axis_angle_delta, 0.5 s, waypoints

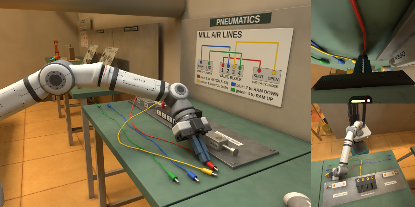R 623 -564 18, -15 -69 -71, 97 -23 1, 4. Camera 101 -917 362, 65 71 -27, 74 -67 1

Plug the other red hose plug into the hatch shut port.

position: 0.6 0.8 -0.2; rotation: 0.95 -0.27 0.12 0.1; gripper: 2.9
